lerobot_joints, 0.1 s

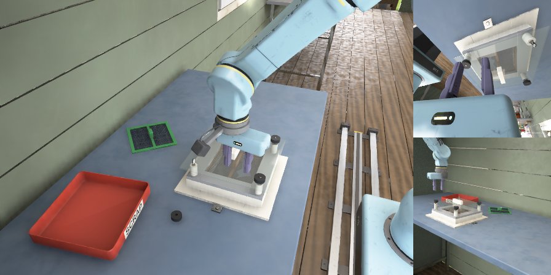R joints -17 23 -13 116 -5 49 84, 488 48 152, 0 1 -100, 99 -14 -1, 35. Torso joints 490. Base. Camera 337 546 585, 31 -75 -58, -92 -38 0
{"j1.pos": -16.7, "j2.pos": 22.7, "j3.pos": -13.0, "j4.pos": 116.5, "j5.pos": -4.8, "j6.pos": 48.7, "j7.pos": 84.2, "grip.pos": 49, "t1.pos": 489.5, "forward.pos": 0.0, "left.pos": 0.0, "turn_left.pos": 0.0}

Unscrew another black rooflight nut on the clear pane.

{"j1.pos": -19.8, "j2.pos": 20.0, "j3.pos": -20.3, "j4.pos": 122.1, "j5.pos": -0.7, "j6.pos": 46.4, "j7.pos": 105.3, "grip.pos": 49, "t1.pos": 488.8, "forward.pos": 0.0, "left.pos": -0.1, "turn_left.pos": 0.0}
